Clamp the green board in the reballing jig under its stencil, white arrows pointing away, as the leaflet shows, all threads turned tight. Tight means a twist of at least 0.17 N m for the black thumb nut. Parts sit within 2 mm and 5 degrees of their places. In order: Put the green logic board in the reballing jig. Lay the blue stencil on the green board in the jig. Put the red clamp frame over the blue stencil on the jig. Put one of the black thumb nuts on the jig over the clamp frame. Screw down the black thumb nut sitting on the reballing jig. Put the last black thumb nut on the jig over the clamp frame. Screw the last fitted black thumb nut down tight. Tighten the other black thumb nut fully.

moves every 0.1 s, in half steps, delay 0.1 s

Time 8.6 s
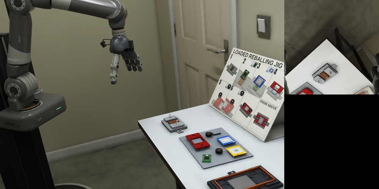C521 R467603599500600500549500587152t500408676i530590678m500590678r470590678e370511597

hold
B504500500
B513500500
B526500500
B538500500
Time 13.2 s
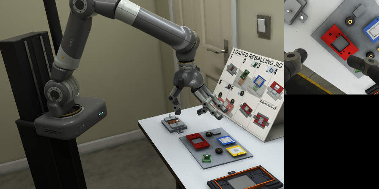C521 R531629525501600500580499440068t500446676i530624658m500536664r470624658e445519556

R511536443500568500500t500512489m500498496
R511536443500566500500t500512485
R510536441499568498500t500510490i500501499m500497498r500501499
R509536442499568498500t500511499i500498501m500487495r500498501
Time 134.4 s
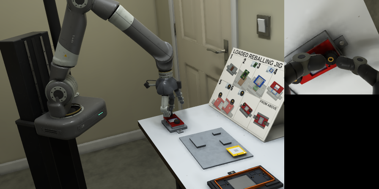C521 R512649575500600500534500594015t500479658i530616664m500517660r470616664e438515569

Ri500492505r500492505
R500500500500504500500i500492505r500492505
R500500500500520500500i500492505r500493505
R502502499500542500500i500492505r500492504
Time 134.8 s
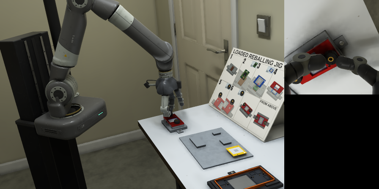C521 R512649575500600500535500594015t500479658i530607670m500517660r470607670e438515569

R502502499500564500500i500492504r500495503
R502502499500582500500i500495502r500500499
R501502497500588500500i500497501r500498501
R499502498500586500500i500496501
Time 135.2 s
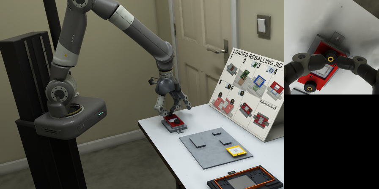C521 R512649575500600500577500564016t500479659i530598675m500517660r470602673e438515571

R498502501502570499500r500495502e497500517
R500502500500550500500
R500502500500528500500
Rr500497501
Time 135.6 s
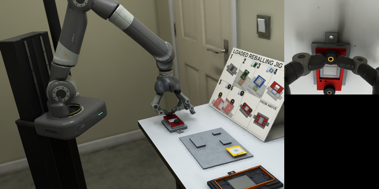C521 R512649575500600500597500525016t500478659i530594676m500518661r470597675e438515574

hold
hold
R500502500500522500500
R500502500500544500500
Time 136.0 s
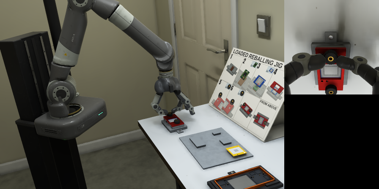C521 R512649575500600500598500521016t500478659i530594676m500518661r470595676e438515574

R500502500500552500500
R499502498500548500500
R499502498500530500500
hold
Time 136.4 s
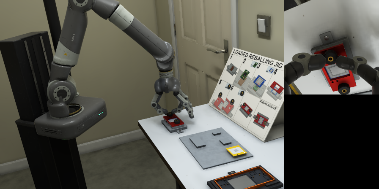C521 R512649575500600500599500487016t500478659i530594676m500517661r470595676e438515576

hold
Rt500516491m500476485
Rt500505497m500491496
Rt500499500m500501500
Rt500498500m500502500
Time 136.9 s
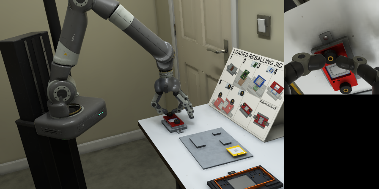C521 R513649575500600500599500485016t500478659i530594676m500517661r470595676e438515576

R498502501t500496500m500504500
Rt500495500m500505500
Rt500489500i500514493m500514500r500514493
Rt500486501i500517491m500516501r500520489
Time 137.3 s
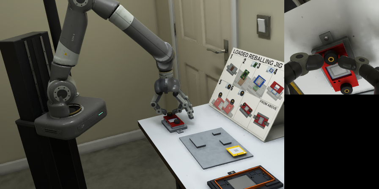C521 R512649575500600500599500484023t500474659i530594676m500521661r470595676e438515576

Ri500521488r500522487
Rt500493500i500515490r500516489
Ri500512491m500502500r500511491
Ri500509493r500507494
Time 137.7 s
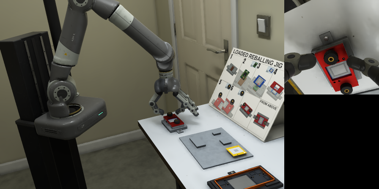C521 R512649575500600500599500484049t500463659i530616664m500535662r470618662e438515576

Rr500505496
Ri500504497
hold
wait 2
R500492500
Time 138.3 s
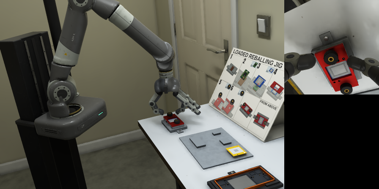C521 R512649575500600500599500484050t500462659i530625657m500535662r470625657e438515576

R499482498
R501468493
R500454482
R502438459
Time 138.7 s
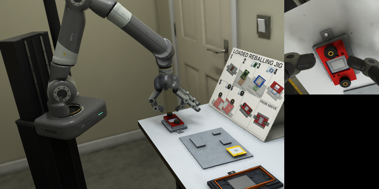C521 R512644574500600500599500485050t500462659i530625657m500535662r470625657e436514575

R502426438
R504422419
R504426415
R502434429
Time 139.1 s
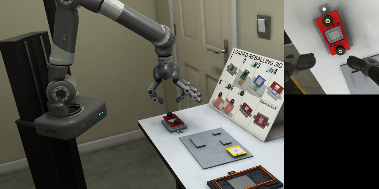C521 R513628559500600500599500485050t500462659i530625657m500535662r470625657e428511571

R502446452
R501464475
R500480491
R499490498
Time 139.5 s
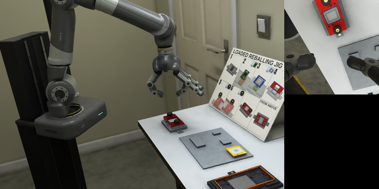C521 R513618550500600500599500485050t500462659i530625657m500535662r470625657e424510568

hold
hold
hold
hold
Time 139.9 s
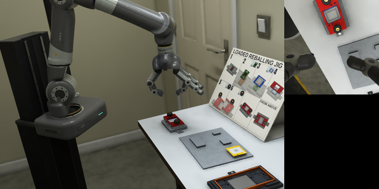C521 R513617550500600500599500485050t500462659i530625657m500535662r470625657e424510568

hold
hold
hold
hold
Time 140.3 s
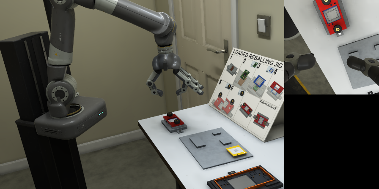C521 R513617550500600500599500485050t500462659i530625657m500535662r470625657e424510568

hold
hold
hold
hold
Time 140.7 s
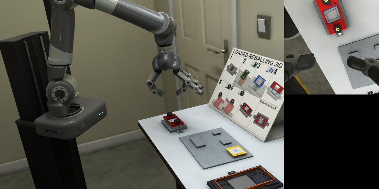C521 R513617550500600500599500485050t500462659i530625657m500535662r470625657e424510568

done
